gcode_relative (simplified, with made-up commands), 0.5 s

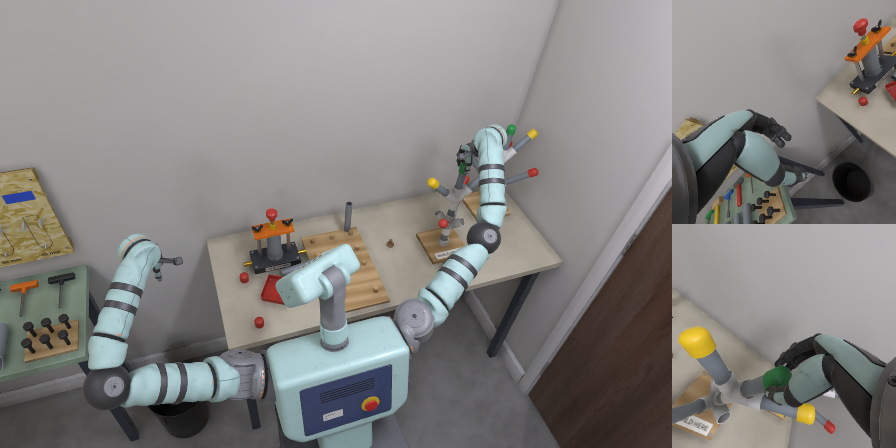R 550 -590 387, -2 -3 -100, 99 -16 -2, 27, tips 12 20 105, 20 59 105, 4 60 105. L 419 382 362, 0 0 -100, -100 0 0, 40, tips 12 -13 105, 20 -66 106, 5 -65 105. Base. Camera -509 231 1417, 65 -24 -72, -31 -95 3

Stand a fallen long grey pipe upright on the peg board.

T1 G91 G1 X1.9 Y12.7 Z25.5 A0.9 B-0.1 C0.0 S40.3
T1 M100 (thumb) 0.0 -7.9 0.3
T1 M100 (index) 0.0 5.9 0.0
T1 M100 (middle) 1.2 6.2 0.3
T2 G91 G1 X0.0 Y-0.3 Z0.1 A0.0 B0.0 C0.0 S40.6
